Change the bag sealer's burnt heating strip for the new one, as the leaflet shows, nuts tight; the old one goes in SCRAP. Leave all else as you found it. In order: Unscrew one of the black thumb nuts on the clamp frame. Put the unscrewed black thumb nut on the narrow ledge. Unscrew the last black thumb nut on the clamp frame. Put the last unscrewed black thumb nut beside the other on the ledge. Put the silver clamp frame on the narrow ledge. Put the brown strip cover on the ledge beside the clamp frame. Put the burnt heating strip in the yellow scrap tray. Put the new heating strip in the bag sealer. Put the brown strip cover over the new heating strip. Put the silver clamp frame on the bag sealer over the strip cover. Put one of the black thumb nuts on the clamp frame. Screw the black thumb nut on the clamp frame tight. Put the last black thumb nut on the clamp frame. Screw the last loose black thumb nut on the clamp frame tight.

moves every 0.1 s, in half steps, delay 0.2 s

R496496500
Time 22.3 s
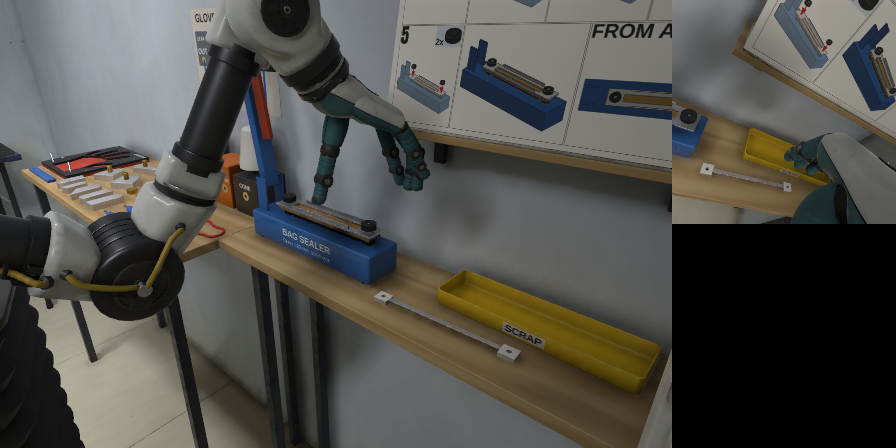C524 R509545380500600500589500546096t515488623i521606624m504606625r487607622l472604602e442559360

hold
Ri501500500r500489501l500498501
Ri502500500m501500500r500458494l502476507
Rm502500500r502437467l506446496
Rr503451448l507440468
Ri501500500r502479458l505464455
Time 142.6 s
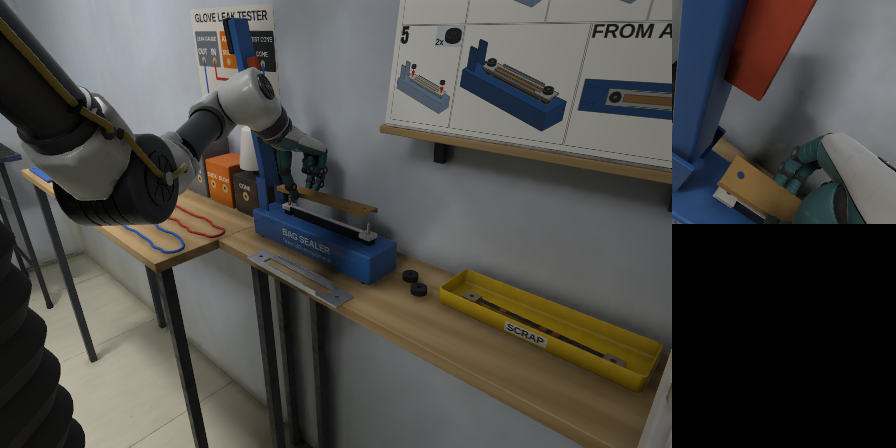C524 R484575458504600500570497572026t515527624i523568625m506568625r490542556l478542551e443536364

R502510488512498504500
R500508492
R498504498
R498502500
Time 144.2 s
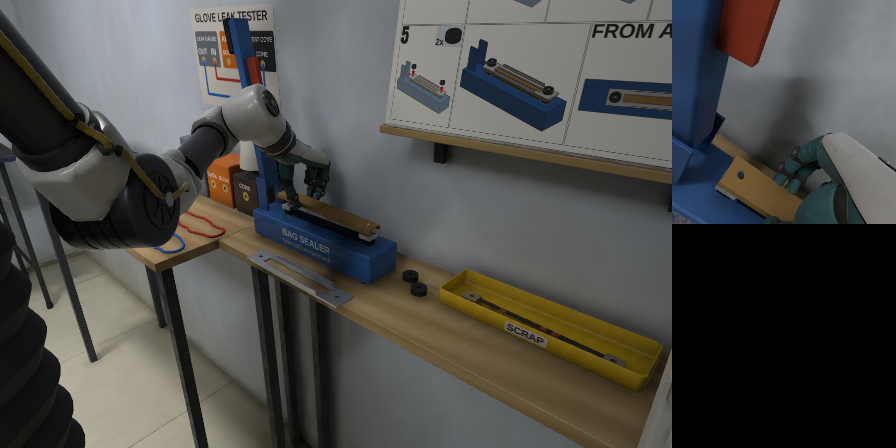C524 R484578456502600507569494572026t514527624i523568625m506568625r490543556l478542551e444540358

hold
R500496500500498500500
hold
hold
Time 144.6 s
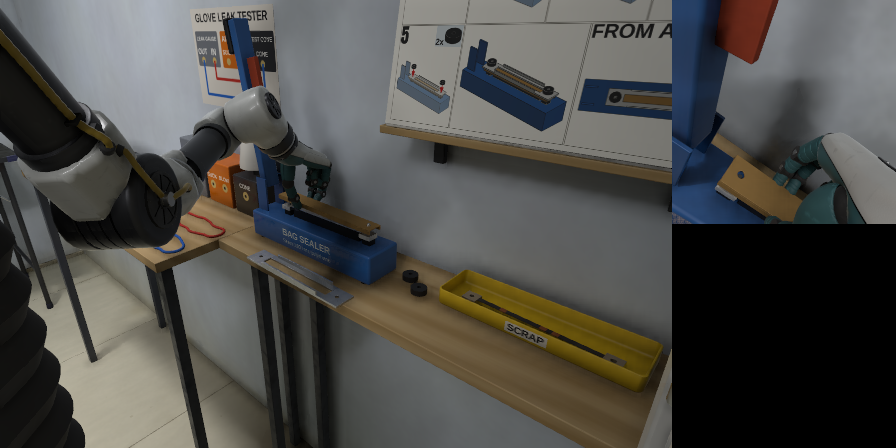C524 R485579457501600508568493573026t515527624i523568625m506568625r490543556l478542551e445540358

hold
R498496498504498500500
R498496498506496502500
hold
R498496498502498500500
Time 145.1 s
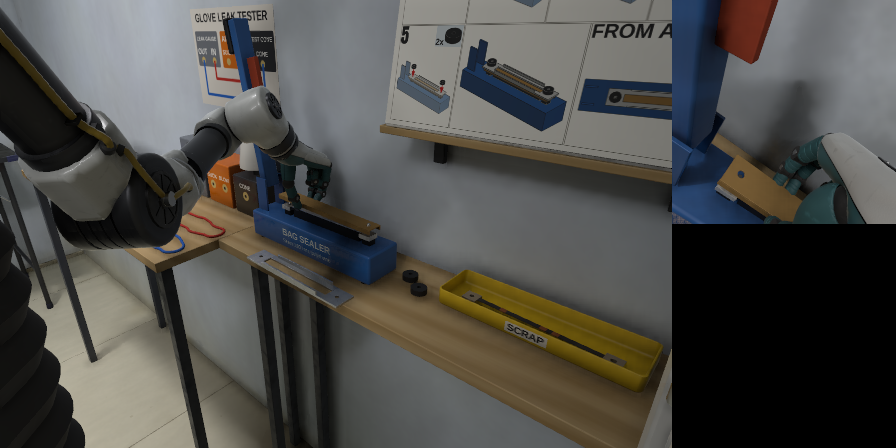C524 R485579457501600509568493573026t515527624i523568625m506568625r490543556l478542551e445540357

R498500498
R498502498
R498506498
R498506498
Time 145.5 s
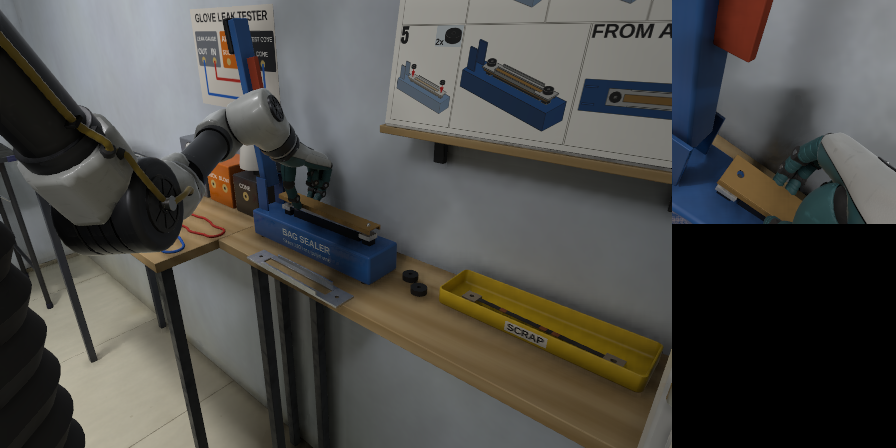C524 R485579457500599511567492574026t515527624i523568625m505568625r490543556l478542551e446540356

R498504498
hold
hold
Rt501533487m500486495
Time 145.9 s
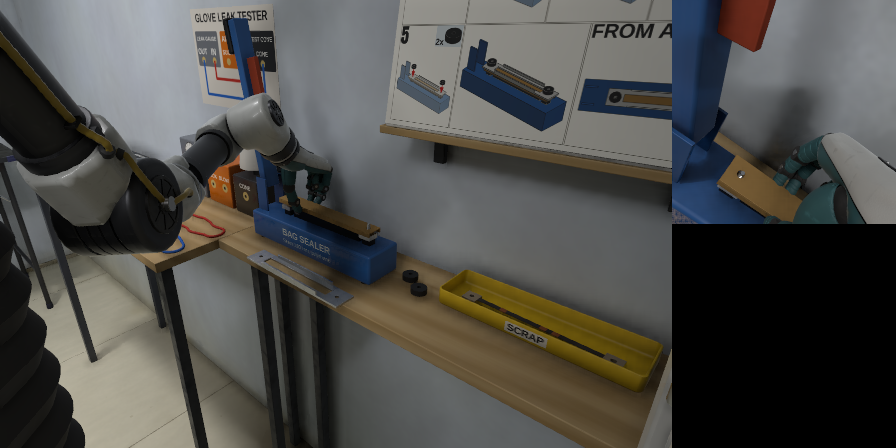C524 R485581457500599511567492574026t515527624i523568625m506568625r490543556l478542551e446540356

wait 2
R500500500
R500504500
R500506498
R498506498
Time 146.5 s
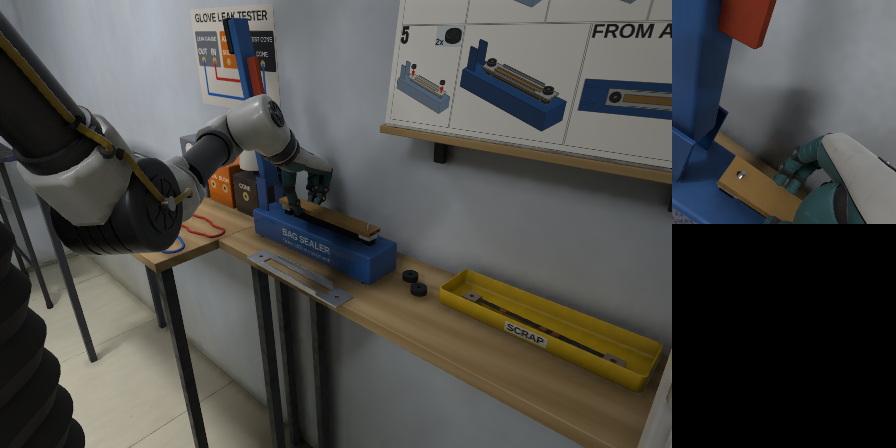C524 R485581457500599511567492574026t515527624i523568625m506568625r490543556l478542551e446540356

R498506498
R498506498500498500500
hold
hold
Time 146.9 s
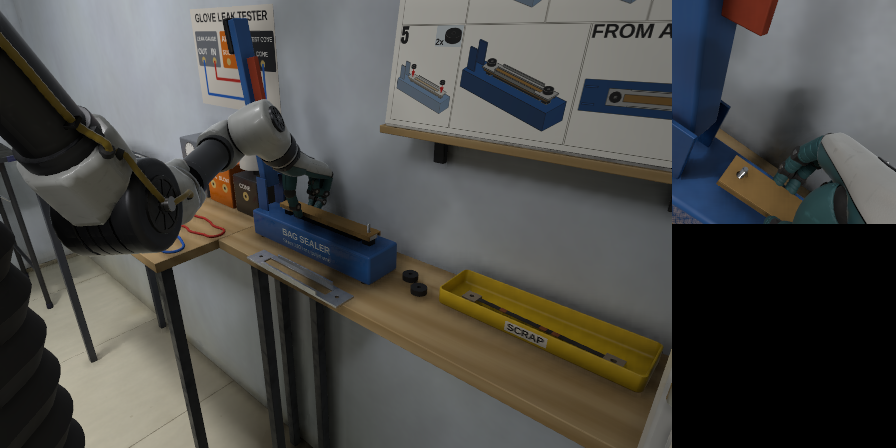C524 R485583457500599510567492574026t515527624i523568625m506568625r490543556l478542551e446540356

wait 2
R498498500500500500500t500526491i499486497m500489497
Rt500509498i500495499m500496499
Rt500499500i500501500m500501500
R498498498t500497500i500503500m500503500
Rt500496500i500505500m500505500
Rt500486500i500513500m500513500r500499502l500499504
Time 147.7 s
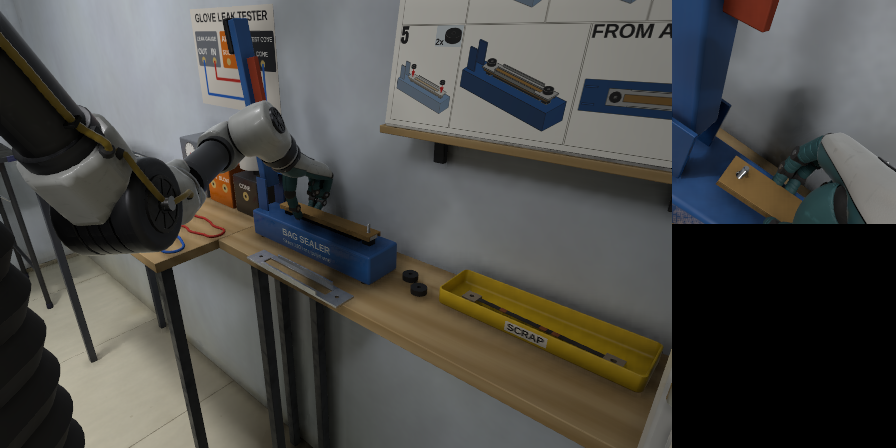C524 R485584457500599510567492574028t515525624i524569625m506568625r490543556l478542551e446540356

Rt500489500i500509500m500509500r500498506l500499503
Rt500494500i500504500r500499504l501498506
Rl501499503
Rr500500502l500500503
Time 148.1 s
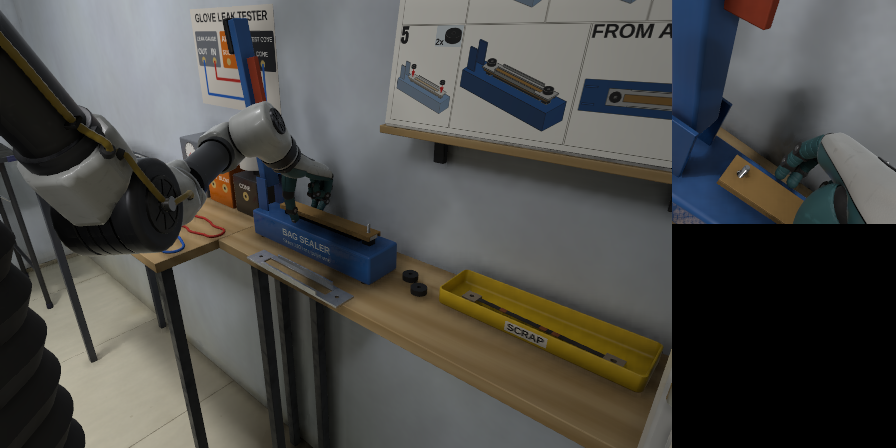C524 R485584457500599510566492574051t515514624i524580626m506580625r490542559l478541553e446540356

Rl500500502
R498494498r500500502
Rr500500502
R498492498r500500502l501500501
R498490498
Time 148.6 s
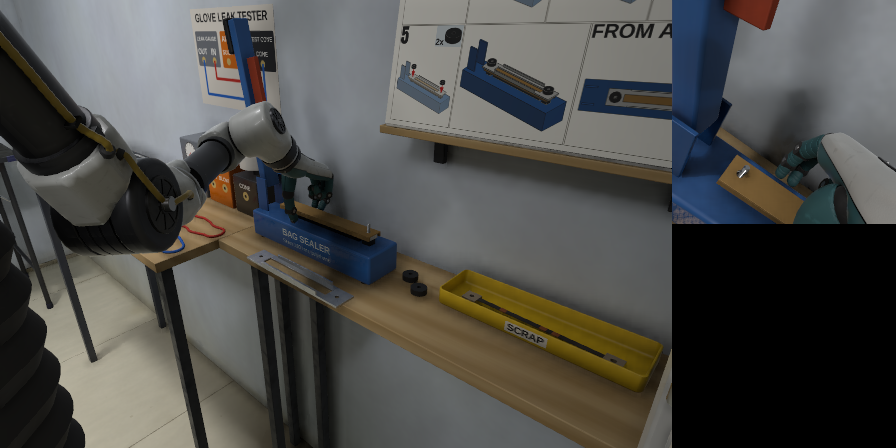C524 R485584457500599510566492574051t515513624i524580626m506580625r490541563l478539558e446540356

R498484500r500499501
R498478498r500499501
R498470498r500499501
R498468498
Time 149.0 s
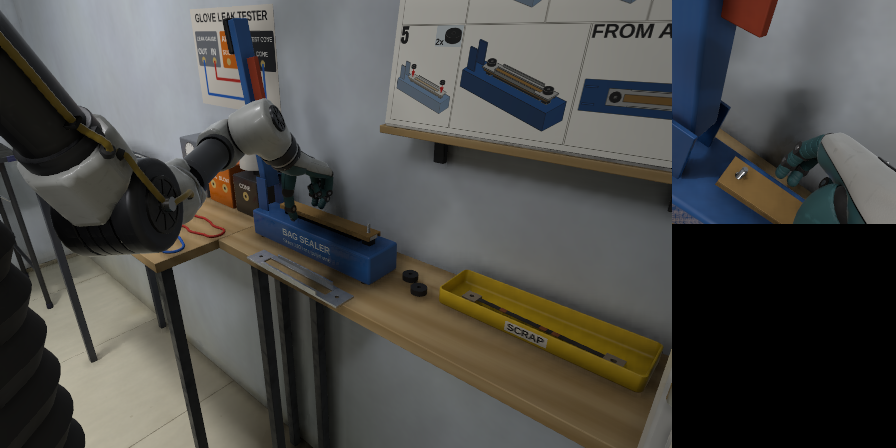C524 R485583457500599510566492574051t515513624i524580626m506580625r490541565l479539559e446540356

R498476500
hold
hold
R491500464517504481500
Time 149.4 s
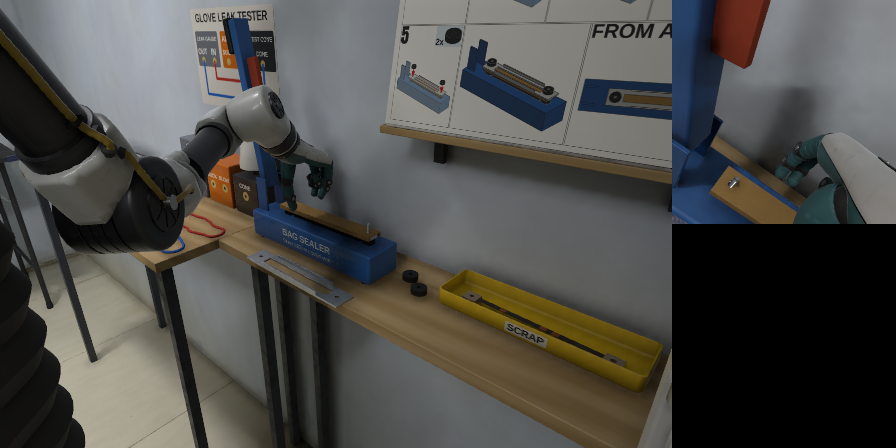C524 R485577457500599510566492574051t515513624i524580626m506580625r490540566l479539559e446540357

R484506429531506467500
R477524401525506469500
R479536399509506482500
R483550407492506498500
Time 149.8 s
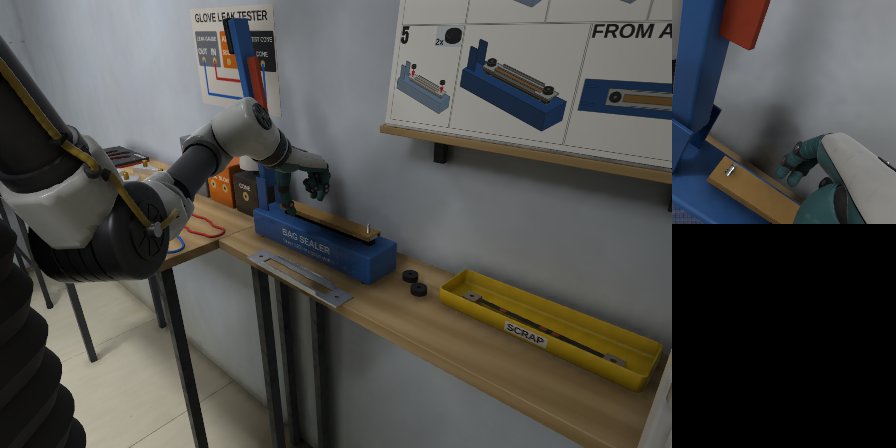C524 R484578451512597520566477571051t515514624i524580626m506580625r490540566l479539559e442546345

R487556420480506513500
R494552446477504517500
R497546468479502517500
R497528484486500512500
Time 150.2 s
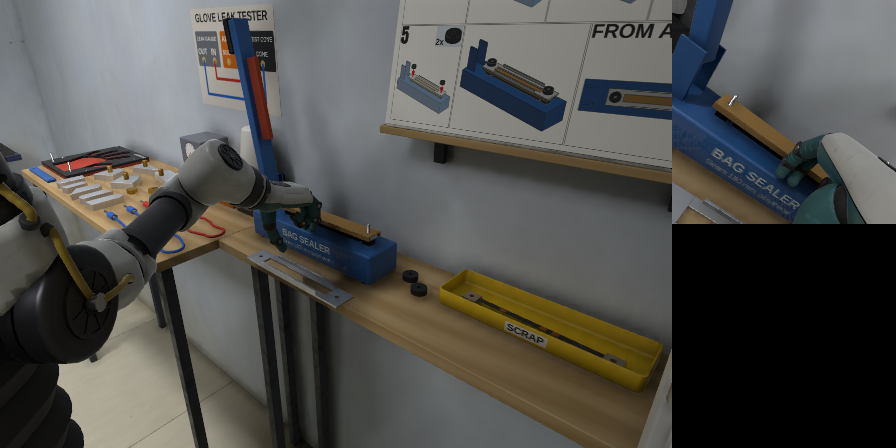C524 R481588431516597518568476569051t515514624i524580626m506580625r490540566l479539559e439550328

hold
hold
hold
hold
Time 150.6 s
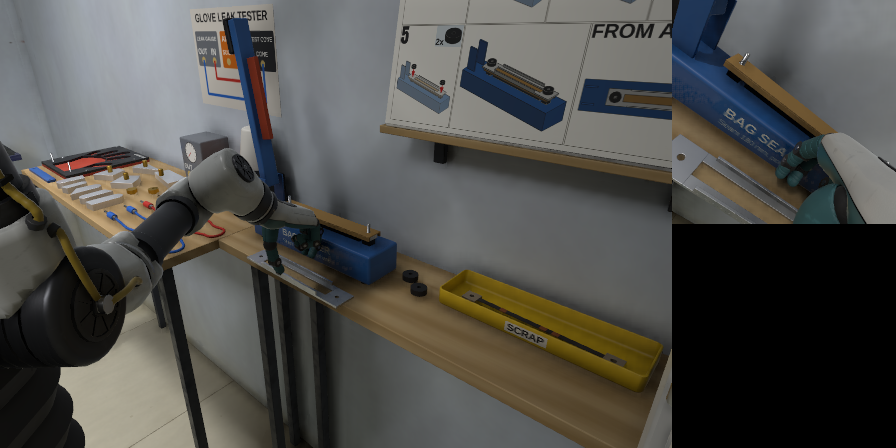C524 R481595426508599508570489570051t515514624i524580626m506580625r490540566l479539559e440550327

R498498500
R500500502
hold
hold
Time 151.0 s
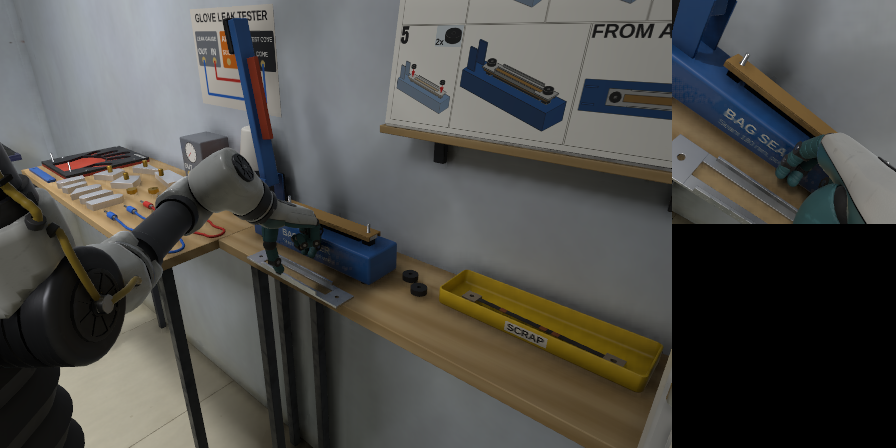C524 R481595426508599508570489570051t515514624i524580626m506580625r490540566l479539559e440550327

hold
R498508498500502498500
R498520496
R498528498
R498524498
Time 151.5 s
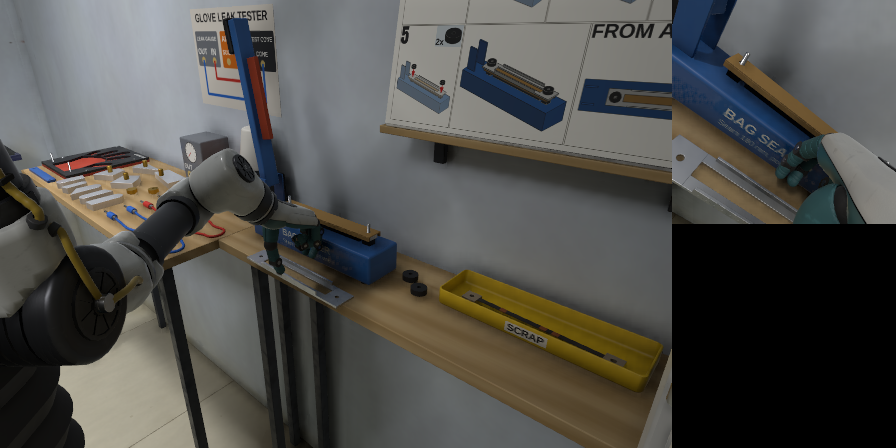C524 R481596426508599508571489570051t515514624i524580626m506580625r490540566l479539559e440550327

R498518500
R498510500
hold
R498498500
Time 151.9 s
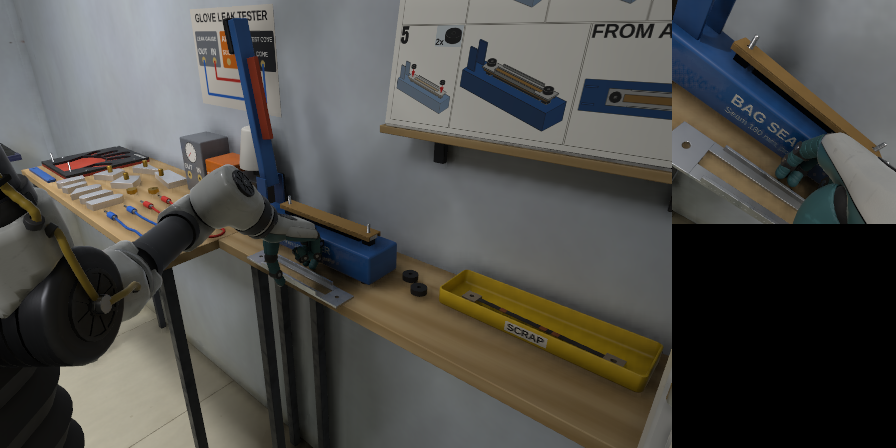C524 R481601426509599508571488570051t515514624i524580626m506580625r490540566l479539559e440550327

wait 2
R500498502t500512500i500488500m500488500
R502498502
Rt500507500i500496500m500493500
R500496500t500508498i499498499m500500499r500500499
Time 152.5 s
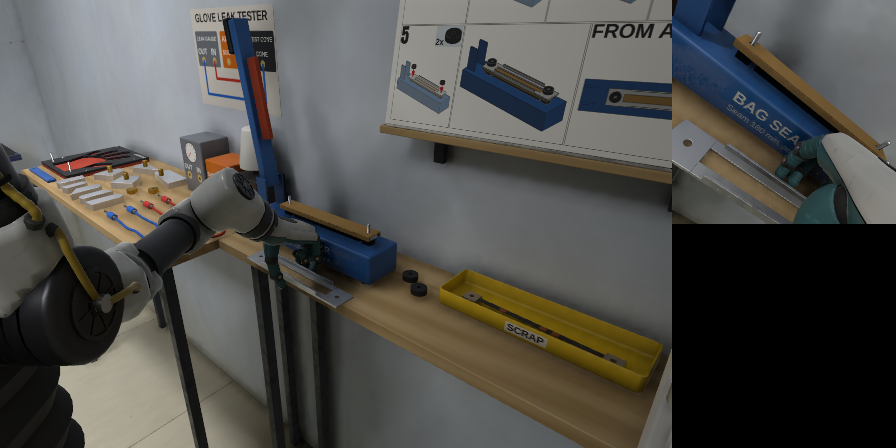C524 R481602426509599508571488570046t515516625i524577626m506577625r490540566l479539559e440550328

R498494500t502522494i499492497m500494496r500500497l500500498
R498488500t503533489i498485495m500487494
R494478496i498483496m500485495r500500497l501500497
R492468494t503533489i498480495m499482495r500500497
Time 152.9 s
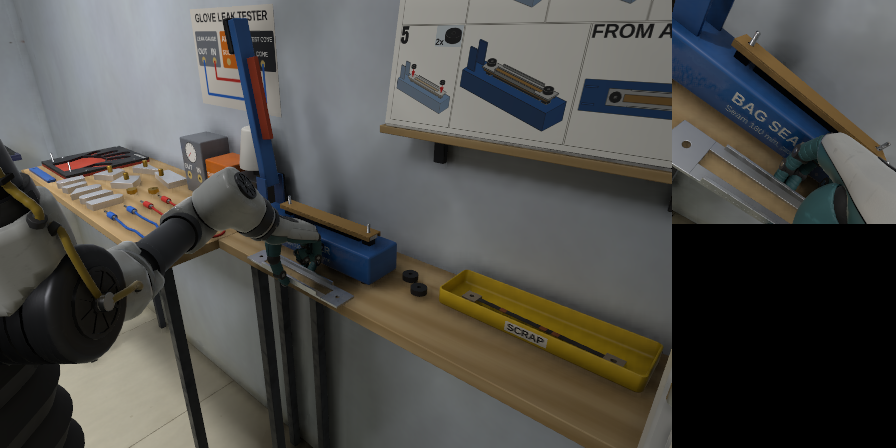C524 R481601427509599508571489570037t515522624i524573625m506574625r490540564l479540558e440550328

R498450502r500500497l501500498
R509434516r500500497l500500498
R519426531
R527428541t503534488i499482495m500484494r500501497l500500498
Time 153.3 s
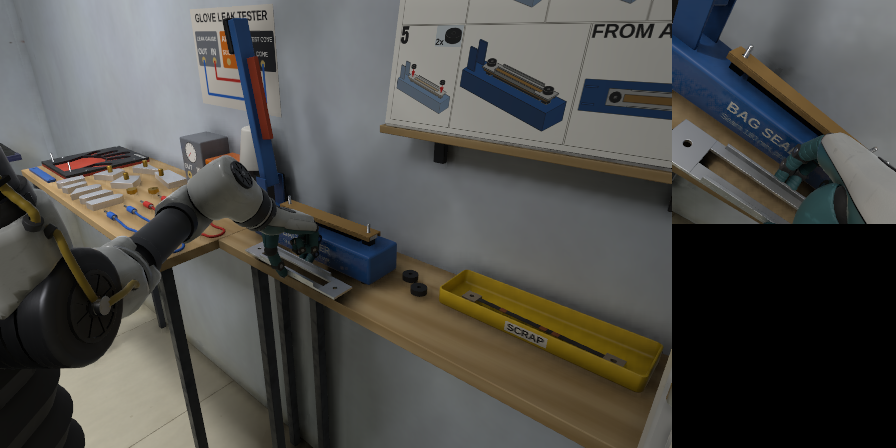C524 R481596426508599508571489570036t515521624i523572625m506572625r490540561l479540555e440550327

R532432547500498500500
R534438551
R534448551r499501499l500501499
R536452549
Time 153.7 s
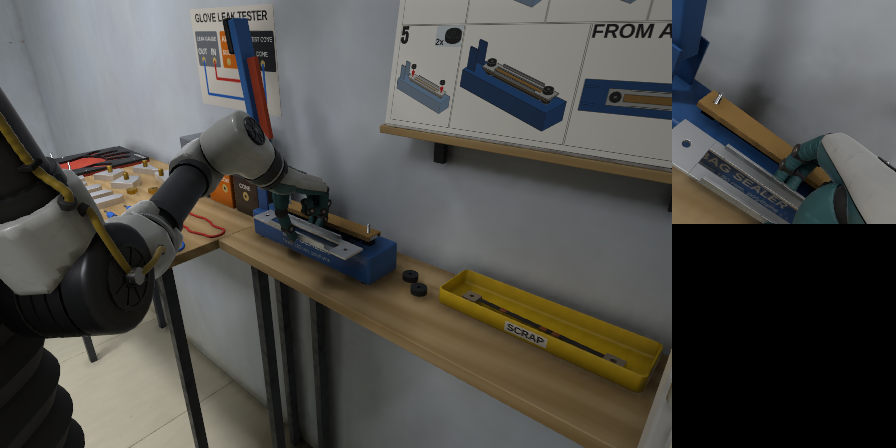C524 R486581434508599508570488570036t515521624i524572625m506572625r491540558l479540553e445548336

R529468543500498500500
R523482533r500501499l500501499
R513498520
R502508504
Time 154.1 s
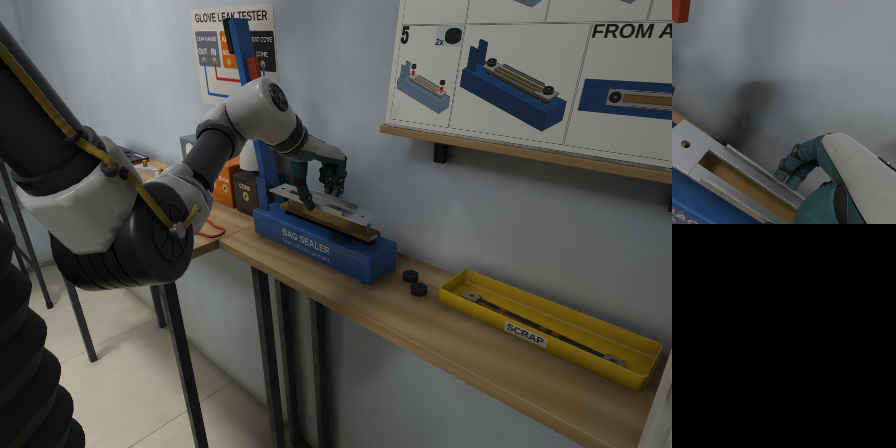C524 R494573444508599508570489571036t515521624i524572625m507572625r490541557l479541552e451543347

R498506498
hold
hold
hold
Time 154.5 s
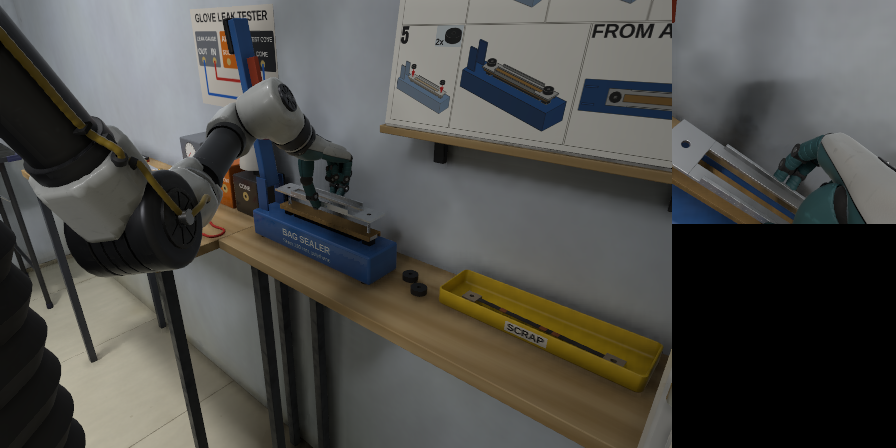C524 R495574447508599508570489571036t515521624i524572625m507572625r490542556l478542551e452542350

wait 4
R498502498498500504500
R498508498494500506500
R500508500
R500504500498500502500
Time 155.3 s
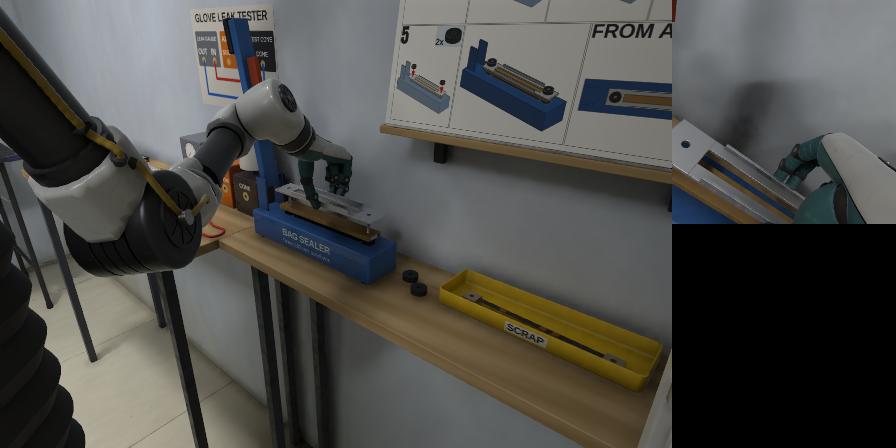C524 R495574447507599507570490571036t515521624i524572625m507572625r490542556l478542551e452542350

R498504498
R498502498
R498504498
R498504498
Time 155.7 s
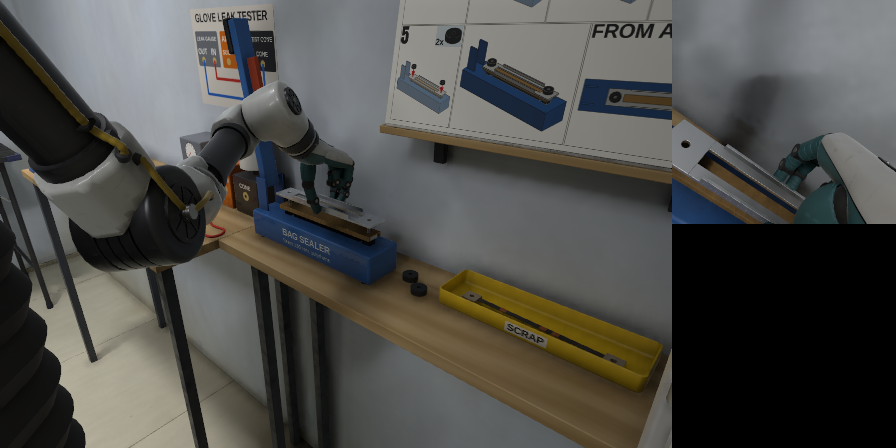C524 R496577447505600505570493571036t515521624i524572625m507572625r490542556l478542551e453541351

R498504498
hold
hold
R498510498502502500500
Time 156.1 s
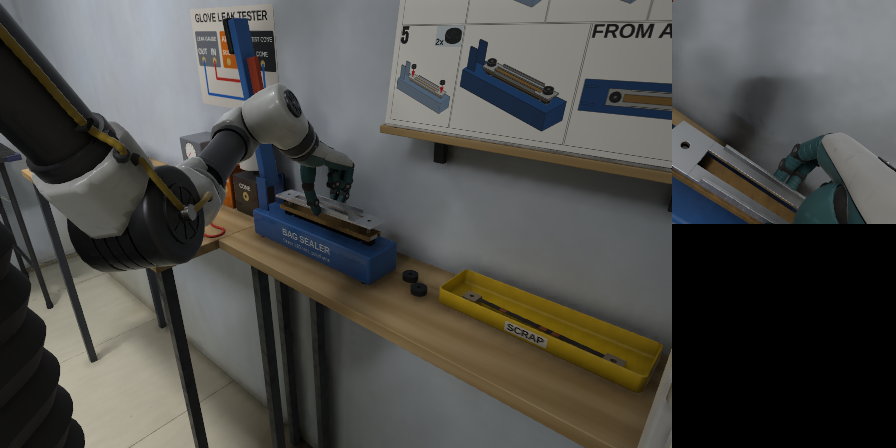C524 R496577447505600506570493571036t515521624i524572625m507572625r490542556l478542551e453541351

R498516496502502502500
R496520496
R498520498t505535488i498483496r500501500
R498506502
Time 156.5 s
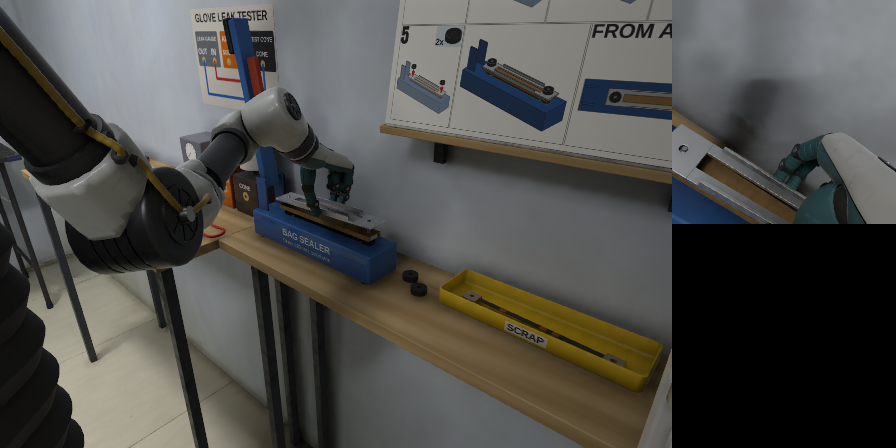C524 R495579447504600506570493571036t515521624i524571625m507572624r490542556l478542551e453542350

R498502498
R498500498
hold
hold
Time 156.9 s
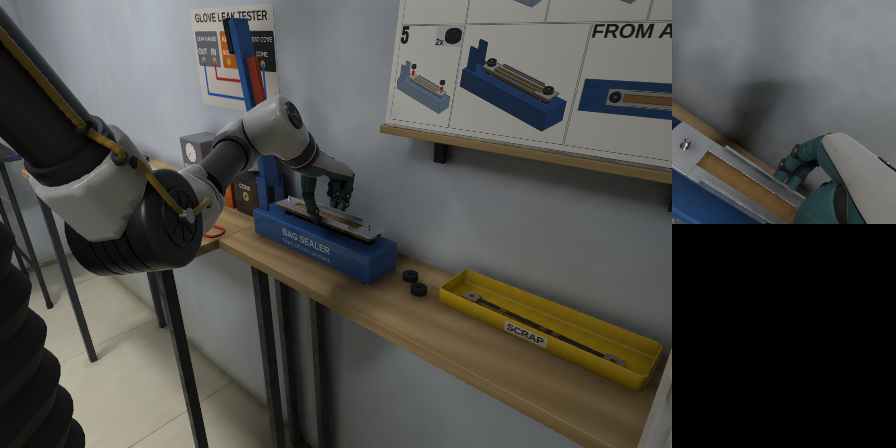C524 R496581447504600507570492571036t515521624i524572625m507572624r490543556l478542551e452542350

Rt502519496i499491498m499492498
Rt500501500i500500501m500499500
Rt500498500i500502500m500502500
Rt500496500i500504500m500504500
Rt500492499i500508499m500508500r500499502l500499501
Rt500494500r500499504l500499504
Rt500497500i499503500m500503500l500499503
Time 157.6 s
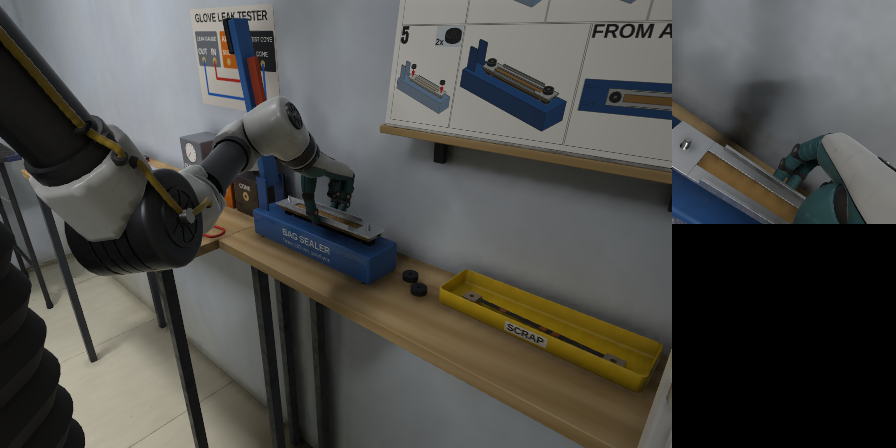C524 R496582447504600506570493571042t515518625i524574626m506574625r490543556l478542551e452542350

Rt500501500r500499506l501499505
Rl501499504
Rr500499505l501499504
R498492498r500500502l500500502
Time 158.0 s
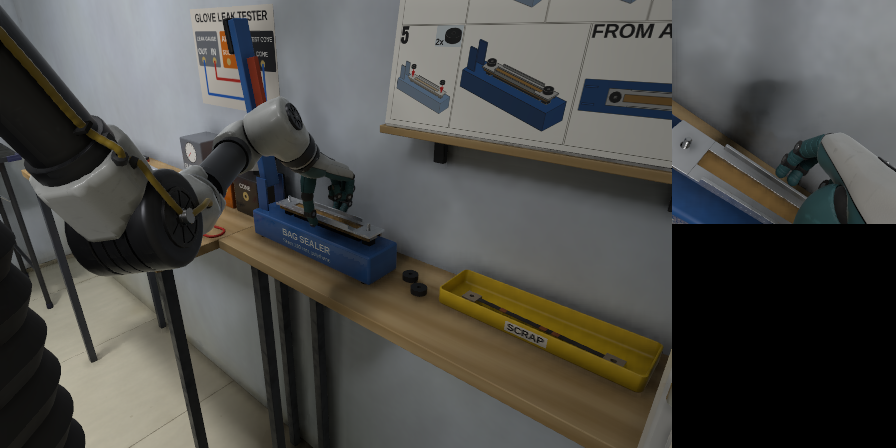C524 R496582447504600506570493571053t515512624i524580625m506580625r490541561l478540555e452542350

R498490498r500500501l500500501
R498488498r500500501
R498484498
R498474500
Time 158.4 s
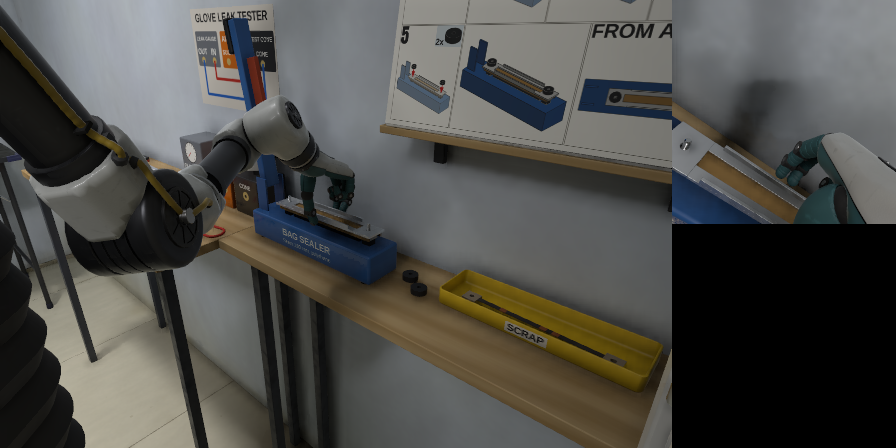C524 R496581447504600506570493571052t515513624i523580625m506580625r490541565l479539559e452542350

R498466500
R498470498
R498484498
hold
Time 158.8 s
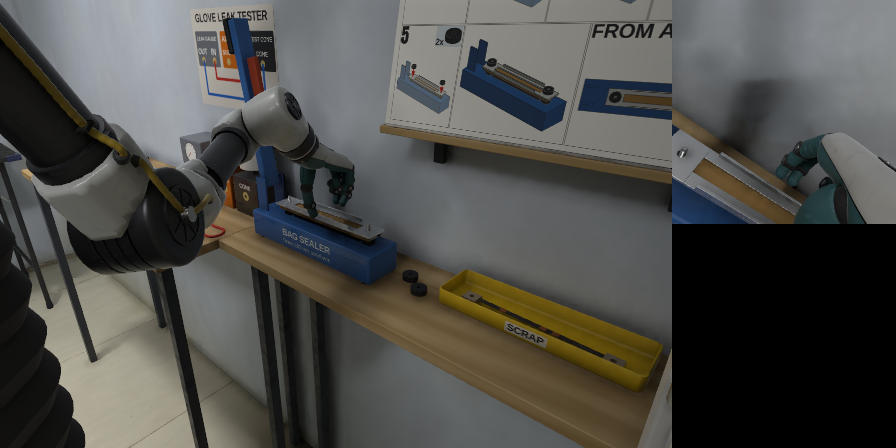C524 R495576447504600507571492570052t515513624i523580625m506580625r490540566l479539559e453542350

hold
R501486482517502483500t500505500i500496500m500496500
R505478464533502465500
R508484446543502457500t500505500i500498500m500498500
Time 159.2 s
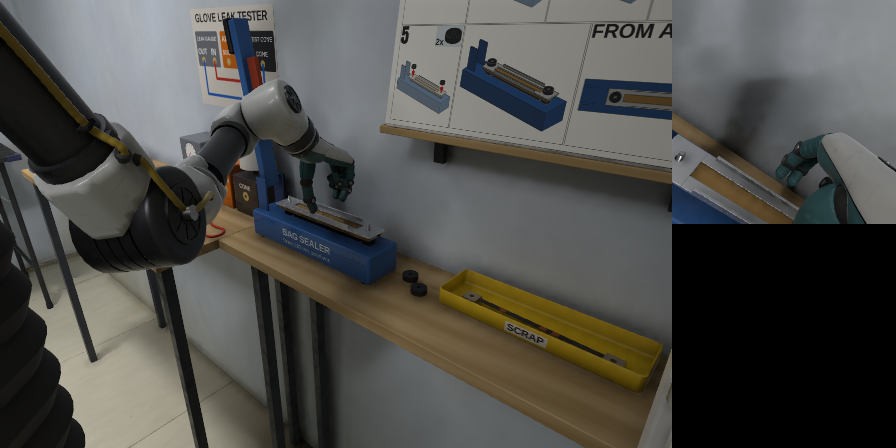C524 R496575447504600506570493571052t515513624i523580625m506580625r490540566l479539559e453542350

R512492440545500457500t501521496i499490498m500490498r500500498l500500499
R522506429539500461500t500509499i500495499m500496499r500500499l501500500
R532512425531500467500t500495501i501501501m500501501r500500501l500500501
R546522424519498479500t499488502i501505501r500500501l500500501
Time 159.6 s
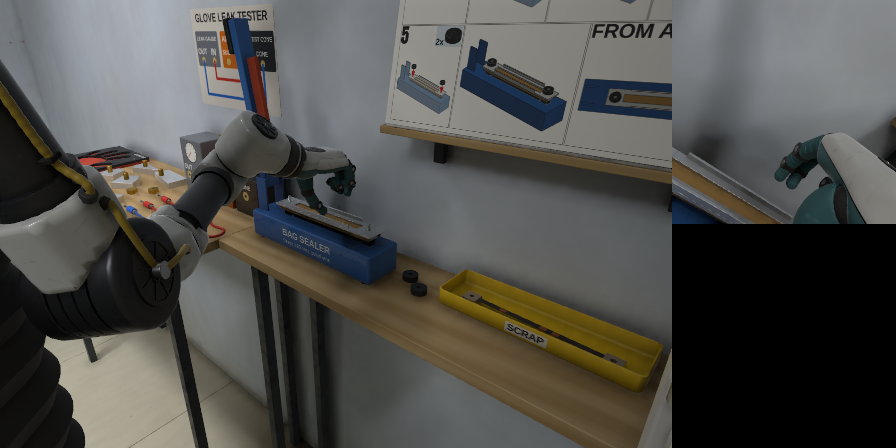C524 R499572439530590532565456562036t515523624i523574625m506574624r490540566l479539559e451548330

R558528424506496494500
R572532432494498504500
R578534441488500510500
R571530458481500517500
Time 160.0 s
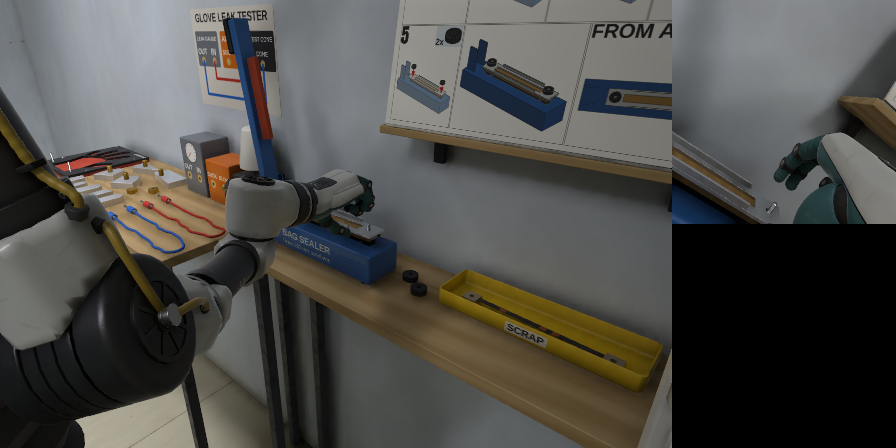C524 R511577421542579544556439556041t515519624i524575625m506575625r490540566l479539560e466543307

R557524474473500525500
R548520484469500529500
R542522491467500531500
R540524493465502533500
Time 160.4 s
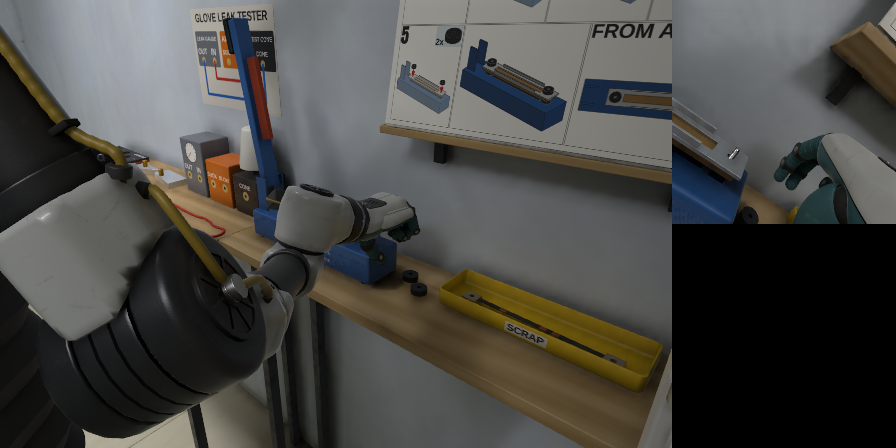C524 R524583413533588534562453563042t515518624i524575625m506575625r490540566l479539560e475538305

R534528495465502533500
R528534495469500531500
R518532497477500523500
R506516498488500510500
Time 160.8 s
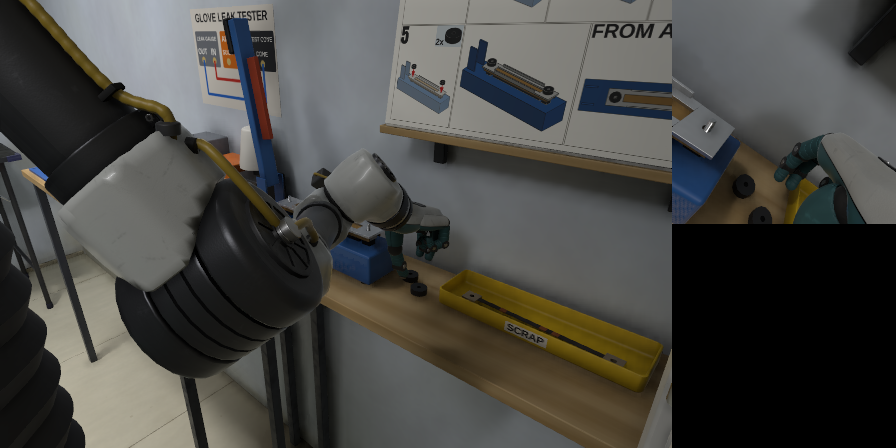C524 R532591410508599508570489570042t515518624i524575625m506575625r490540566l479539560e484533316

hold
R498496498500500500500
hold
R498496500
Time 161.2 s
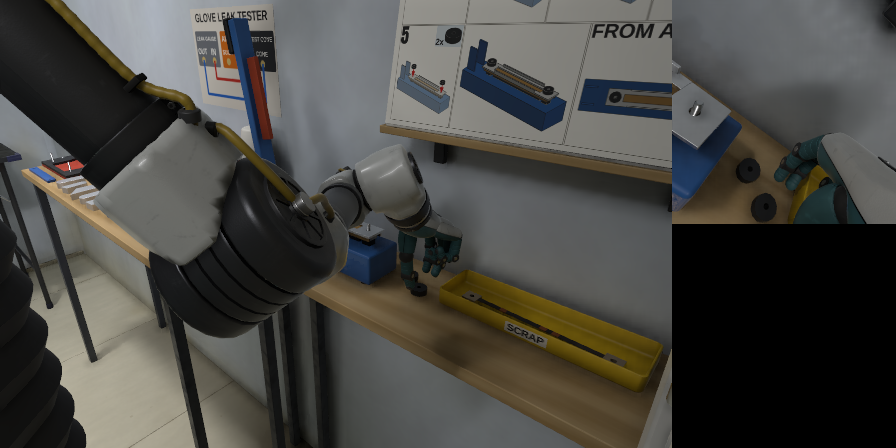C524 R534594410500600500570500571042t515518624i524575625m506575625r490540566l479539560e484533319

R498502502
R498512502
R498520502
R498522500
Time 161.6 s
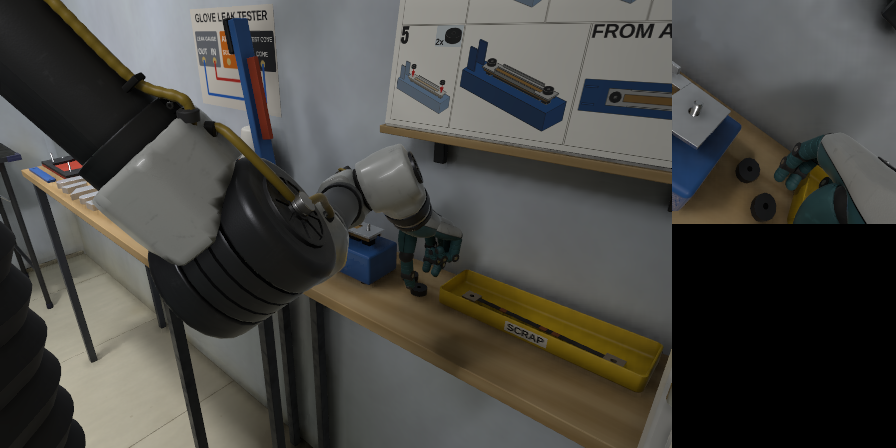C524 R534595410500600500571500571042t515518624i524575625m506575625r490540566l479539560e484533319

R498518500
R498512500
R498506500
hold
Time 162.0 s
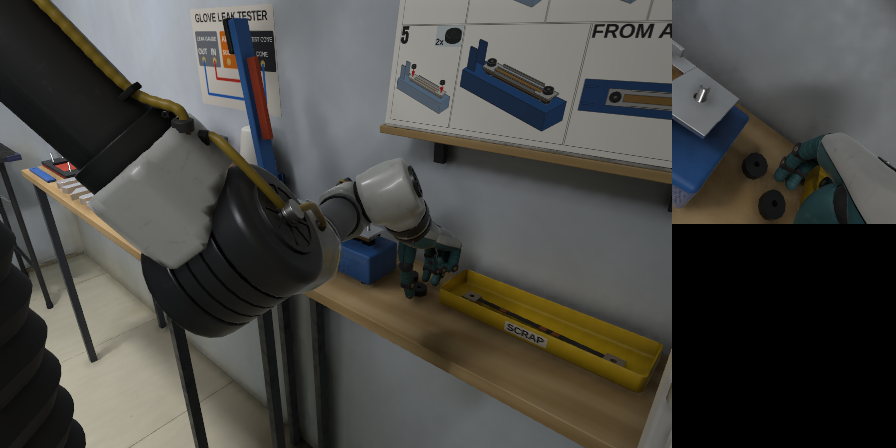C524 R534600410500600500571500571042t515518624i524575625m506575625r490540566l479539560e482535321

hold
hold
Rt500511500i500490500m500489500
Rt500512500i500488500m500488500
Rt500505500i500495500m500495500
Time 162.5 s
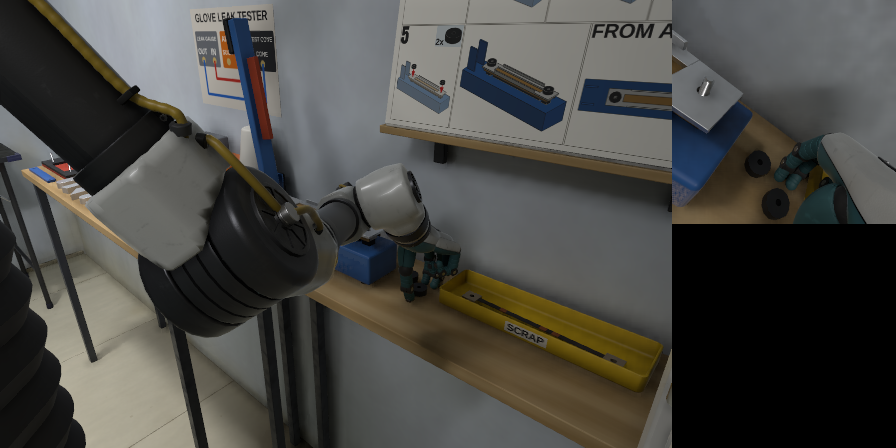C524 R534601410500600500571500571042t515518624i524575625m506575625r490540566l479539560e481535322

Rt501505499i499498500m500498499r500500499l500500499
Rt501510498i499496499m500497498r500500497l500500497
Rt501514496i499493498m500494497l501500497
Rr500500497
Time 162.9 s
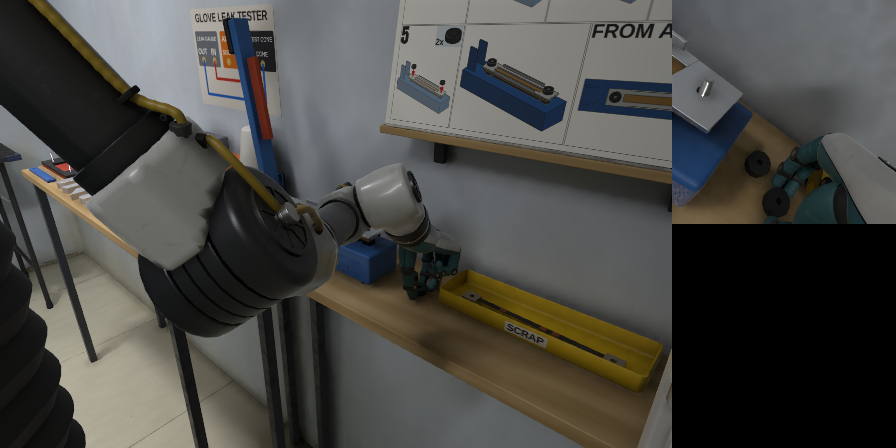C524 R534601410500600500571500571024t515527624i524567625m506566625r490540566l479539560e481535322

Rt501512497i499492498m499494499r500500497l501501498
R498494500l501501498
R498490500r500500497l500500498
R498486500l500500498
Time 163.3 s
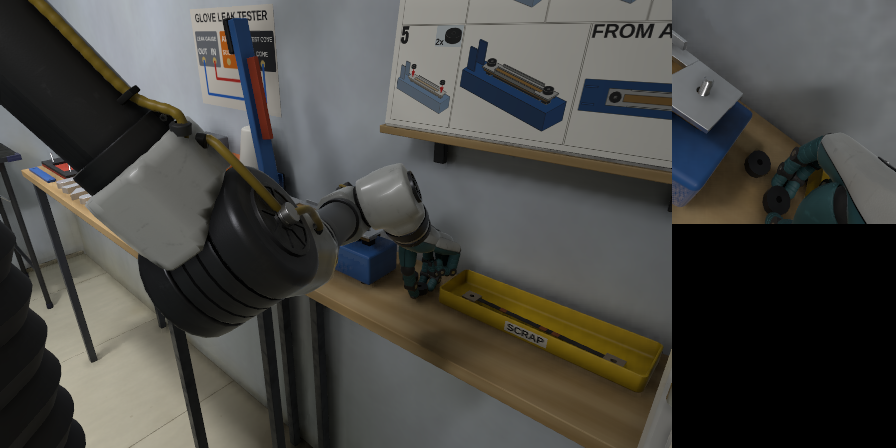C524 R534601410500600500571500571020t515530624i524566625m506565624r490540562l479539556e481535322

R498484500r500500497l500500498
R492468502504498496500
R480436511514496486500i499491498r499501498l500501498
R467416523525492475500
